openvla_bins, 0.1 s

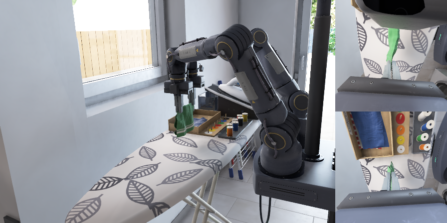R 110 -42 1318, 5 96 26, 87 9 -49, 2. L 49 -7 1213, 5 96 27, 87 9 -49, 2. Base. Camera 1399, -5 -96 -26

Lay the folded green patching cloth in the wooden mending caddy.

130 127 130 128 126 128 7 129 126 130 128 128 128 9 128 128 128
